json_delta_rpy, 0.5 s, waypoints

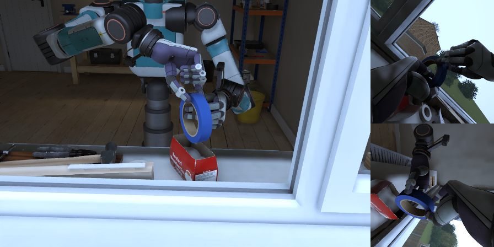R 642 150 201, 62 34 -71, -45 89 4, 3, tips 15 31 122, 15 65 123, 6 33 79, -8 30 72, -16 30 62. L 606 137 152, 45 -89 0, -89 -45 0, 13, tips 15 -33 122, 23 -62 123, 6 -61 123, -8 -28 64, -17 -31 56. Camera 1270 138 419, -91 -1 -41, -2 100 2

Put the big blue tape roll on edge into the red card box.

{"right": {"position": {"x": -0.1, "y": 0.0, "z": 0.0}, "grip": 0.00, "thumb": {"thumb_x": 2.8, "thumb_y": 21.6, "thumb_z": -8.4}, "index": {"index_x": 3.4, "index_y": -22.1, "index_z": -6.0}, "middle": {"middle_x": 0.1, "middle_y": -1.7, "middle_z": -7.0}, "ring": {"ring_x": 0.2, "ring_y": -1.6, "ring_z": -7.6}, "little": {"little_x": -0.4, "little_y": 0.8, "little_z": -4.8}}, "left": {"position": {"x": 0.0, "y": 0.3, "z": 0.4}, "rotation": {"roll": 0.1, "pitch": -0.1, "yaw": 0.0}, "grip": 0.17, "thumb": {"thumb_x": 0.0, "thumb_y": 1.1, "thumb_z": 0.0}, "index": {"index_x": 0.1, "index_y": -2.2, "index_z": 0.1}, "middle": {"middle_x": 0.2, "middle_y": -2.1, "middle_z": 0.2}, "ring": {"ring_x": -1.0, "ring_y": 0.0, "ring_z": 0.0}, "little": {"little_x": 0.8, "little_y": 0.4, "little_z": 1.2}}}
